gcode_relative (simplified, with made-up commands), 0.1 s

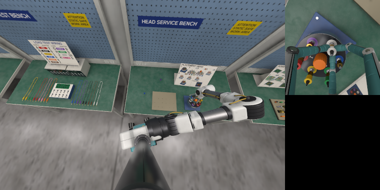R 212 -666 130, 2 0 -100, 97 -23 2, 9, tips 0 -12 198, 8 5 198, -9 6 198. Base. Camera 27 -25 1180, 35 -9 -93, -26 -96 0

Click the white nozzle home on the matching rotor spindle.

G91 G1 X0.0 Y0.0 Z0.0 A0.0 B0.0 C0.0 S22.5
